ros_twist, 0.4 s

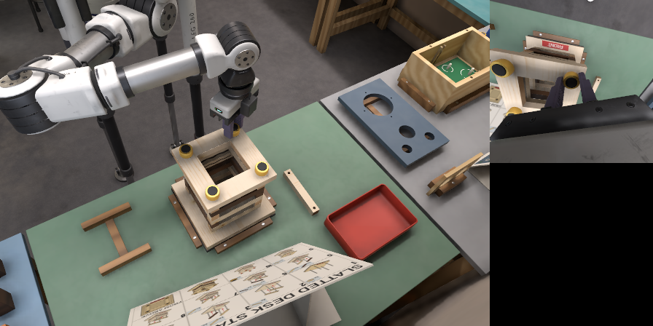R 544 48 208, 0 0 -100, -39 92 0, 28. Base. Camera 980 -242 841, -45 34 -83, 53 84 6

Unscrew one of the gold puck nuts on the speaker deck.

twist: {linear: {x: 0.000, y: 0.000, z: 0.000}, angular: {x: 0.00, y: 0.01, z: 0.81}}
gripper: {position: 0.039}
cmd_vel: {linear: {x: 0.000, y: 0.000}, angular: {z: 0.000}}
